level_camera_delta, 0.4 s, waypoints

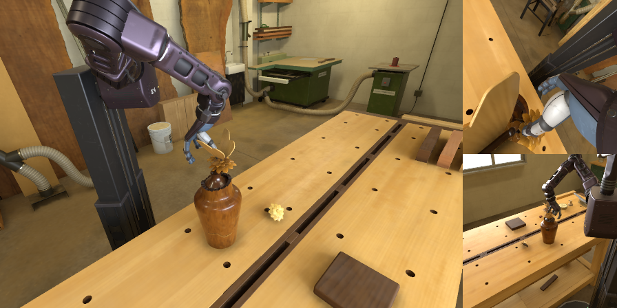R -92 330 601, 25 96 -9, -91 27 32, 72, tips 11 -4 104, 20 81 105, 6 82 106, -8 34 56, -18 34 49. Camera 607, -2 47 88, 100 4 0

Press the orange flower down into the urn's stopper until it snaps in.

R498505496500500501486t505507502i500500501m500500500r500500500l500500500
